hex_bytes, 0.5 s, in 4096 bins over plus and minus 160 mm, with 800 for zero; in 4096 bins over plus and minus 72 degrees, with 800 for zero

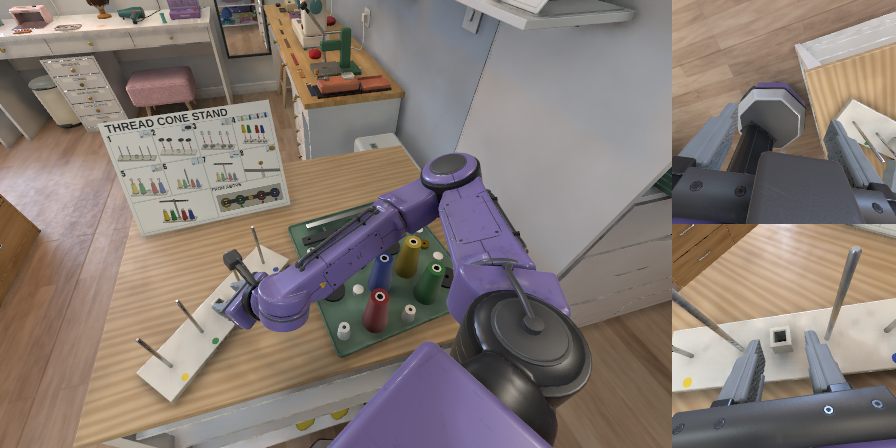R -221 561 301, -67 64 36, 47 0 88, 44. L -459 414 14, 0 100 0, 23 0 97, 94. Base. Camera 641, 0 74 67, 100 0 0

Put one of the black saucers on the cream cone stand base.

7F6C1A66498E773680659800800800800800800000800800800
